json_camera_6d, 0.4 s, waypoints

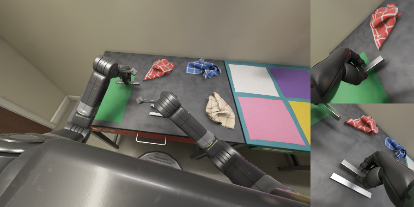R 44 16 614, 0 52 85, 16 -84 52, 11, tips 16 32 124, 21 58 125, 4 58 125, -13 57 121, -27 54 109. L -157 -126 669, 0 51 86, -17 85 -51, 11, tips 15 -32 124, 21 -58 125, 4 -57 125, -12 -56 122, -27 -54 109. Base. Head 14 58. Camera 1410, 0 -52 -86
{"right": {"position": [0.044, 0.016, 0.614], "rotation": [-0.987, -0.135, 0.086, 0.161, -0.840, 0.518], "gripper": 0.011, "thumb": [0.016, 0.032, 0.124], "index": [0.021, 0.058, 0.125], "middle": [0.004, 0.058, 0.125], "ring": [-0.013, 0.057, 0.121], "little": [-0.027, 0.054, 0.109]}, "left": {"position": [-0.157, -0.126, 0.669], "rotation": [0.985, 0.147, -0.085, -0.170, 0.845, -0.507], "gripper": 0.011, "thumb": [0.015, -0.032, 0.124], "index": [0.021, -0.058, 0.125], "middle": [0.004, -0.057, 0.125], "ring": [-0.012, -0.056, 0.122], "little": [-0.027, -0.054, 0.109]}, "base": [0.000, 0.000, 0.000], "head": [0.238, 1.009]}

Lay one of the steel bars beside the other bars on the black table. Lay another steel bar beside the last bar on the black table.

{"right": {"position": [0.041, 0.024, 0.626], "rotation": [-0.992, -0.107, 0.071, 0.129, -0.844, 0.521], "gripper": 0.000, "thumb": [0.015, 0.051, 0.117], "index": [0.020, 0.047, 0.121], "middle": [0.004, 0.051, 0.122], "ring": [-0.012, 0.055, 0.121], "little": [-0.027, 0.055, 0.109]}, "left": {"position": [-0.157, -0.127, 0.668], "rotation": [0.983, 0.154, -0.097, -0.182, 0.845, -0.504], "gripper": 0.000, "thumb": [0.014, -0.050, 0.118], "index": [0.020, -0.048, 0.122], "middle": [0.004, -0.050, 0.122], "ring": [-0.012, -0.054, 0.121], "little": [-0.027, -0.054, 0.109]}, "base": [0.000, 0.000, 0.000], "head": [0.238, 1.009]}
